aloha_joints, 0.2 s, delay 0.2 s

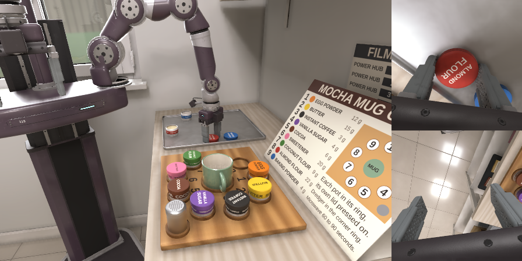R joints -24 1 11 112 0 56 24, 345 -59 330, 0 0 -100, 0 100 0, 94. L joints 60 39 36 93 0 11 -54, 235 493 16, 0 0 -100, -10 99 0, 58. Torso joints 806. Base. Camera 893 -67 436, -74 54 -41, 61 79 -5
[1.048, 0.681, 0.633, 1.631, 0.004, 0.193, -0.950, 0.62, -0.426, 0.012, 0.192, 1.959, 0.000, 0.980, 0.426, 1.00, 0.806, 0.000, 0.000, 0.000]

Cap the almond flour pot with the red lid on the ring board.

[1.054, 0.594, 0.638, 1.705, -0.015, 0.194, -0.946, 0.51, -0.423, 0.010, 0.192, 1.961, 0.001, 0.979, 0.423, 1.00, 0.805, 0.000, 0.000, 0.000]
